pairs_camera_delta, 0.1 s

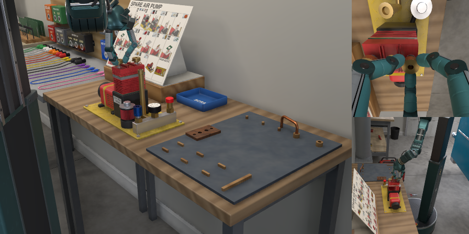R -177 -179 1188, 3 92 38, -99 8 -11, 20, tips 0 -18 152, 16 9 153, -16 9 152. Base. Camera 468, -3 -93 -38

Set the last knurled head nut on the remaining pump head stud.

position x=+1 y=+4 z=+0 grip=-15 thumb thumb_x=+0 thumb_y=+9 thumb_z=-4 index index_x=-9 index_y=-7 index_z=-5 middle middle_x=+8 middle_y=-5 middle_z=-4 | base forward=+0 left=+0 turn_left=+0.0
